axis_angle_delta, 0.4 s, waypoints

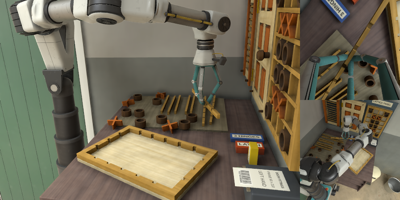R 653 -151 118, 1 2 -100, -97 -23 -1, 5, tips 0 -12 199, 5 5 197, -5 5 197. Base. Camera 599 -1120 458, -15 93 -32, 99 14 -4

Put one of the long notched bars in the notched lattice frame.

position: -9.1 -13.3 0.0; rotation: 0.07 0.02 1.00 23.0; gripper: 0.0; thumb: 0.0 1.0 -0.4; index: -0.8 -0.8 -0.4; middle: 0.8 -0.8 -0.4
base: 0.0 0.0 0.0
